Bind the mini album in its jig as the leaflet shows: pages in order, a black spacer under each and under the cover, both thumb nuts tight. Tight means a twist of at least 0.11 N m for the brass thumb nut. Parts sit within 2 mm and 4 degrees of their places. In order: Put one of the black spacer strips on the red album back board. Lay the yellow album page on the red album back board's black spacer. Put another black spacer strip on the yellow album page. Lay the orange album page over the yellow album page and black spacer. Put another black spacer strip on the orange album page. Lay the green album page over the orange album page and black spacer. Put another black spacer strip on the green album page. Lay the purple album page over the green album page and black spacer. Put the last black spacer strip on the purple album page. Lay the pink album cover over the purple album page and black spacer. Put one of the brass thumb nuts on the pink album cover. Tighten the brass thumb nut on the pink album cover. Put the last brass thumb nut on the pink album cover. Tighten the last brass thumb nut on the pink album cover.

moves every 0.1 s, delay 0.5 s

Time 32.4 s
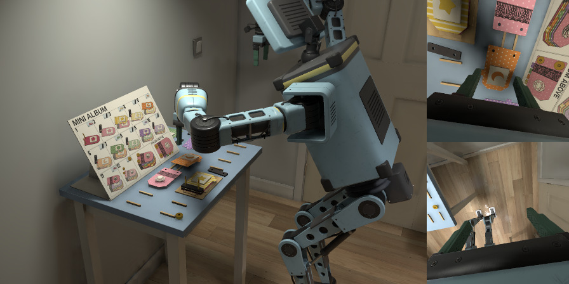C526 R554633741500600500546500589110e630572746 L473684621494599491413499549064e493639552

hold
hold
L499500499
hold
hold
hold
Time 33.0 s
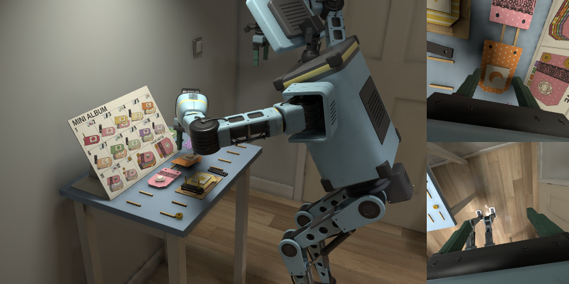C526 R554633741500600500546500589110e630572746 L473690623493599490413499549064e493641553

L501506500
L501512500
L501515500
L500514499500500499500
L500512499e500501501
L500509499
L500504500
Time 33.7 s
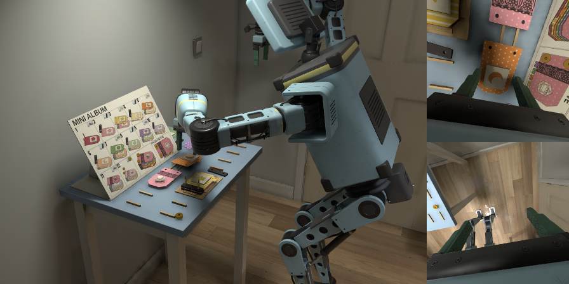C526 R554633741500600500546500589110e630572746 L473691623493599490413499549064e493642553

hold
L500500500
L500500500500500500477
hold
hold
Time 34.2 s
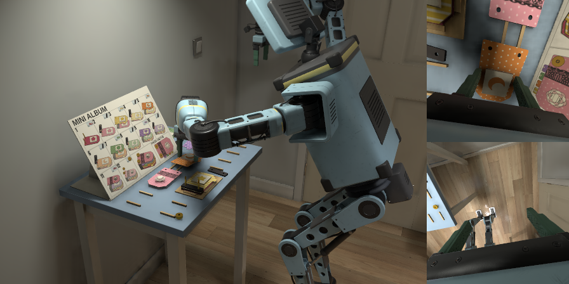C526 R554633741500600500546500589110e630572746 L473697622494599490413500549064e493643553

hold
hold
hold
L500492500
L500483498
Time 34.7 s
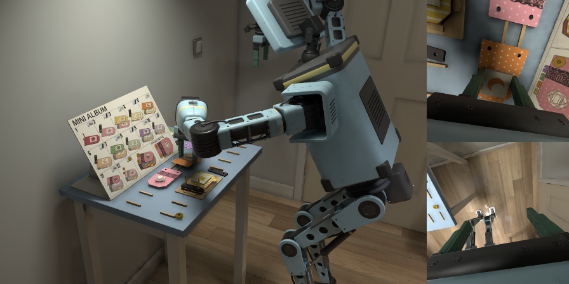C526 R554633741500600500546500589110e630572746 L473698622494599490413500549051e493644553

L503472491501500500500
L507467481502499499500
L512470465503499498500
L517480452504499497500
L520491445504499497500
L521497444504498497500
L519501448504499497500
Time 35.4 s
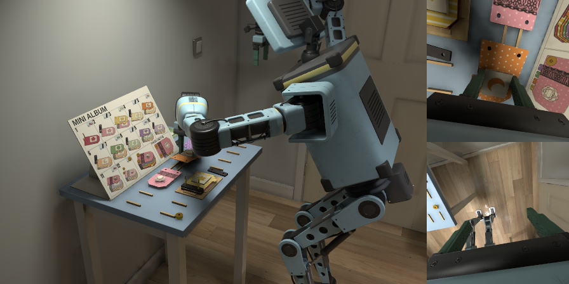C526 R554633741500600500546500589110e630572746 L474691621494599490413500549051e493641551

L517503454503499497500
L512504467
L508506480
L503504491500500500500
hold
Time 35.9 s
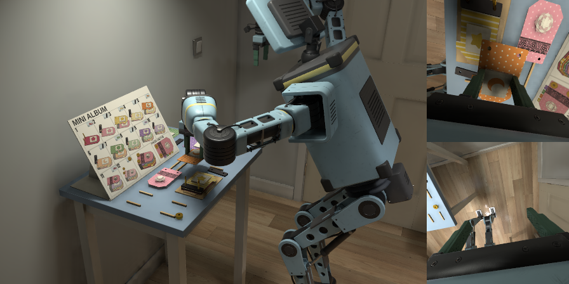C526 R554633741500600500545500589110e630572747 L482682597497600497412499547051e506636525

hold
hold
L497500496
L495501492
L495501490500499500500
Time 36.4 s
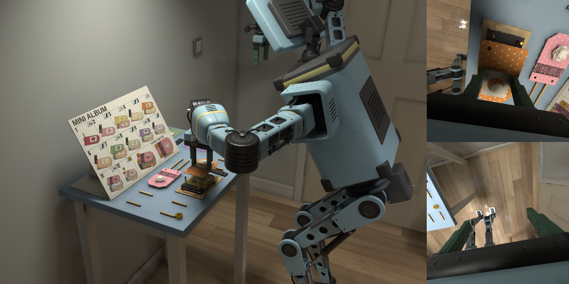C526 R554633741500600500546500589110e630572747 L488684581500600500411500546051e519633510

L496502492
L497503495
L499504498
L500506500
L500508500
L500508500
